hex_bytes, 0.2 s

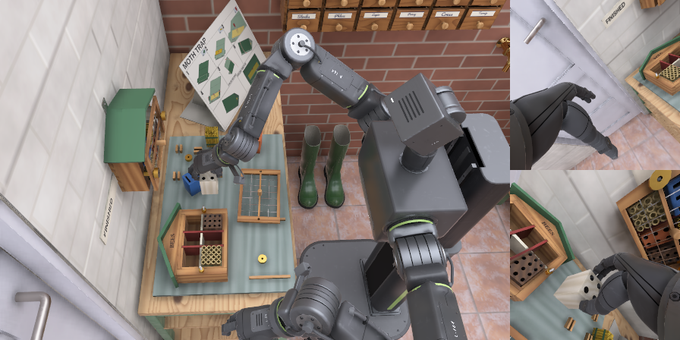R -129 952 631, -1 97 25, -100 0 -6, 43, tips 13 10 104, 20 66 105, 5 66 105, -8 35 47, -18 35 43. L 3 814 187, 0 100 0, 100 0 4, 81, tips 13 11 103, 20 -89 104, 6 -90 105, -8 -34 56, -18 -33 50. Base. Camera 1953, 1 83 56, 100 -1 0

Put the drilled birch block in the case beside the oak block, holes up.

82582A79679380D634A5E8008008008008008008008008008008008008008008008067FE7FF800800800000800800800800800800800800800800800800800800800800800800
